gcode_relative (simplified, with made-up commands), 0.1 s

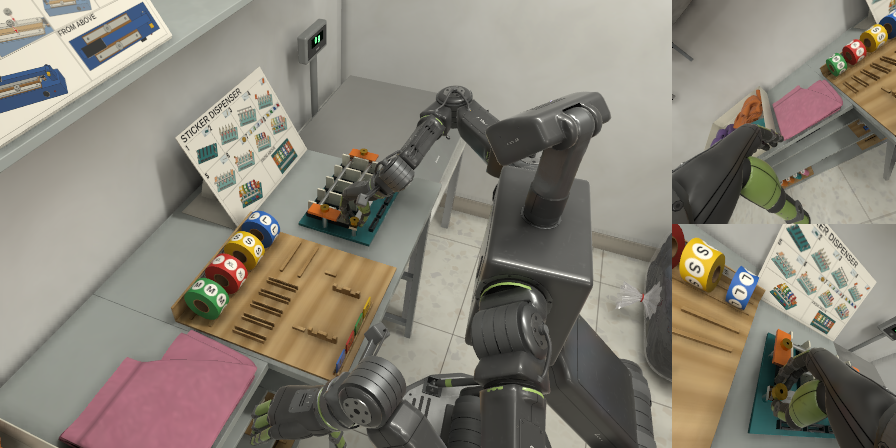R 419 -219 847, 0 0 -100, 92 -40 0, 20, tips 15 30 124, 25 66 126, 6 64 125, -10 43 56, -22 42 51. L 310 440 1019, -1 0 -100, -100 0 1, 96, tips 15 12 123, 21 -106 124, 4 -106 125, -13 -107 122, -28 -104 102. Base. Camera 147 783 1792, 23 -70 -68, -95 -31 0

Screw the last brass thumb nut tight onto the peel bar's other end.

T1 G91 G1 X0.7 Y0.0 Z2.2 A0.0 B-0.3 C11.1 S32.1
T1 M100 (index) -1.1 0.5 -0.1
T1 M100 (middle) -0.2 1.4 0.6
T1 M100 (ring) 0.4 0.5 2.5
T1 M100 (little) -0.7 -0.2 3.2
